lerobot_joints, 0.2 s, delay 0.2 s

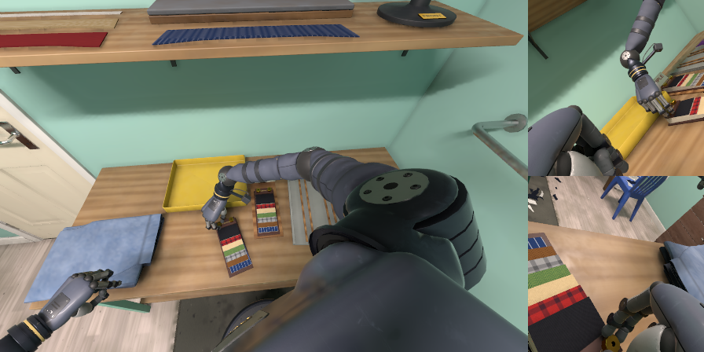R joints 46 33 -78 64 104 -53 -87, 482 -150 46, 0 -1 -100, -14 99 -1, 12, tips 14 33 124, 24 58 125, 7 61 125, -10 40 63, -21 39 57. L joints 6 47 -25 97 110 -48 -79, 451 176 190, 18 -46 -87, -30 81 -50, 0, tips 21 -44 80, 18 -48 125, 6 -44 75, -10 -40 66, -22 -38 60. Torso joints 871. Base. Head -42 52. Camera 106 -51 795, 46 -41 -79, -67 -74 0
{"right_j1.pos": 45.7, "right_j2.pos": 32.9, "right_j3.pos": -78.3, "right_j4.pos": 63.8, "right_j5.pos": 103.5, "right_j6.pos": -53.0, "right_j7.pos": -87.1, "right_grip.pos": 12, "right_thumb_x.pos": 13.9, "right_thumb_y.pos": 32.9, "right_thumb_z.pos": 124.0, "right_index_x.pos": 24.5, "right_index_y.pos": 58.1, "right_index_z.pos": 125.2, "right_middle_x.pos": 6.6, "right_middle_y.pos": 60.9, "right_middle_z.pos": 125.2, "right_ring_x.pos": -9.7, "right_ring_y.pos": 40.1, "right_ring_z.pos": 62.9, "right_little_x.pos": -21.1, "right_little_y.pos": 39.2, "right_little_z.pos": 56.8, "left_j1.pos": 5.6, "left_j2.pos": 46.7, "left_j3.pos": -24.7, "left_j4.pos": 97.2, "left_j5.pos": 109.8, "left_j6.pos": -47.8, "left_j7.pos": -78.5, "left_grip.pos": 0, "left_thumb_x.pos": 21.5, "left_thumb_y.pos": -44.4, "left_thumb_z.pos": 80.2, "left_index_x.pos": 17.5, "left_index_y.pos": -47.9, "left_index_z.pos": 124.6, "left_middle_x.pos": 6.4, "left_middle_y.pos": -43.8, "left_middle_z.pos": 74.6, "left_ring_x.pos": -10.3, "left_ring_y.pos": -40.3, "left_ring_z.pos": 66.0, "left_little_x.pos": -22.0, "left_little_y.pos": -38.5, "left_little_z.pos": 60.1, "t1.pos": 870.8, "forward.pos": 0.0, "left.pos": 0.0, "turn_left.pos": 0.0, "pan.pos": -42.1, "tilt.pos": 51.9}

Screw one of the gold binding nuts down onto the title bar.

{"right_j1.pos": 43.0, "right_j2.pos": 41.5, "right_j3.pos": -83.2, "right_j4.pos": 80.2, "right_j5.pos": 81.3, "right_j6.pos": -27.2, "right_j7.pos": -36.2, "right_grip.pos": 0, "right_thumb_x.pos": 16.2, "right_thumb_y.pos": 44.0, "right_thumb_z.pos": 120.5, "right_index_x.pos": 22.5, "right_index_y.pos": 52.1, "right_index_z.pos": 123.2, "right_middle_x.pos": 6.2, "right_middle_y.pos": 53.8, "right_middle_z.pos": 122.5, "right_ring_x.pos": -9.6, "right_ring_y.pos": 40.1, "right_ring_z.pos": 59.1, "right_little_x.pos": -20.7, "right_little_y.pos": 39.5, "right_little_z.pos": 54.0, "left_j1.pos": 5.6, "left_j2.pos": 46.7, "left_j3.pos": -24.7, "left_j4.pos": 97.2, "left_j5.pos": 109.8, "left_j6.pos": -47.8, "left_j7.pos": -78.4, "left_grip.pos": 0, "left_thumb_x.pos": 21.4, "left_thumb_y.pos": -44.3, "left_thumb_z.pos": 80.2, "left_index_x.pos": 17.5, "left_index_y.pos": -48.0, "left_index_z.pos": 124.7, "left_middle_x.pos": 6.6, "left_middle_y.pos": -43.7, "left_middle_z.pos": 74.3, "left_ring_x.pos": -10.0, "left_ring_y.pos": -39.6, "left_ring_z.pos": 66.7, "left_little_x.pos": -22.0, "left_little_y.pos": -38.4, "left_little_z.pos": 60.1, "t1.pos": 870.4, "forward.pos": -0.1, "left.pos": -0.1, "turn_left.pos": 0.0, "pan.pos": -42.1, "tilt.pos": 51.9}
